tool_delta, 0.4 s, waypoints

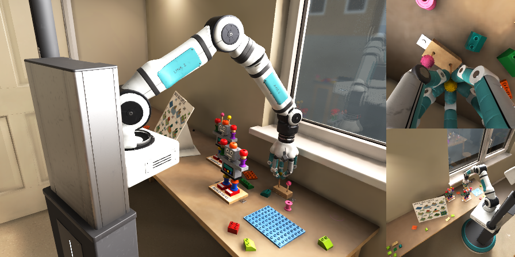R 364 536 915, 0 100 0, -31 0 95, 14, tips 0 -15 146, 14 -4 146, 9 13 146, -9 12 147, -14 -5 146. Base. Camera 619, 0 35 94, 100 -1 0

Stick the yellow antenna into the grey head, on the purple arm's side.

R510501376500500511486t500503498i495501497m499498499r504495497l504501497 B500500500
